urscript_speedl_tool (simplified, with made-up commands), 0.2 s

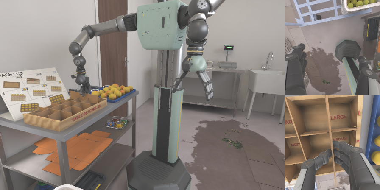R -414 317 1128, 0 99 12, 37 -11 92, 0, tips 0 -8 144, 23 7 146, 0 7 146, -23 7 146. L 200 166 644, 0 100 0, -81 0 58, 126, tips 0 76 145, 23 -74 147, 0 -74 147, -23 -74 147. Base. Camera 421, 1 27 96, 100 -2 0

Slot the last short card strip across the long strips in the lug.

right: speedl(in_tool([0.009, -0.005, 0.017, 0.01, -0.10, -0.01]), a=5)
right: rq_move(255)
right: set_thumb([0.000, 0.000, 0.000])
right: set_index([0.000, 0.000, 0.000])
right: set_middle([0.000, 0.000, 0.000])
right: set_ring([0.000, 0.000, 0.000])
left: speedl(in_tool([0.000, 0.000, 0.000, 0.00, 0.00, 0.00]), a=5)
left: rq_move(0)
left: set_thumb([0.000, 0.000, 0.000])
left: set_index([0.000, 0.000, 0.000])
left: set_middle([0.000, 0.000, 0.000])
left: set_ring([0.000, 0.000, 0.000])
set_base([0.000, 0.000, 0.00])
